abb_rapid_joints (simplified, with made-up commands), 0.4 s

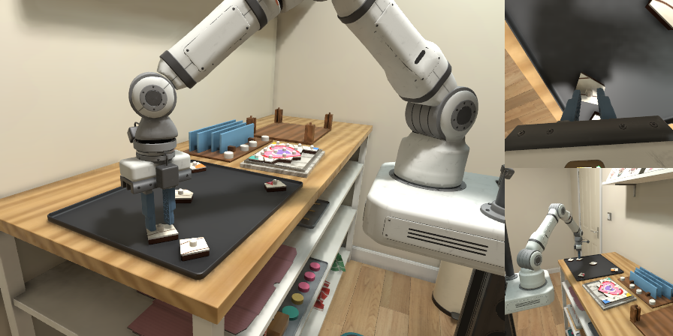R joints -46 46 85 0 49 64, 490 443 919, 0 0 -100, -31 -95 0, 26. Torso joints 538. Base. Camera 107 847 1200, 42 -85 -31, -89 -45 4
MoveAbsJ [-45.9,46.1,85.3,0.0,48.7,63.8], v10, fine, tool0;
g_MoveTo 26.1;
Set_torso [538.1];
Set_base [0.0,0.0,0.0];

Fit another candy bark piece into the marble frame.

MoveAbsJ [-45.9,46.8,85.3,0.0,47.9,63.8], v30, fine, tool0;
Set_base [-0.2,0.0,0.0];
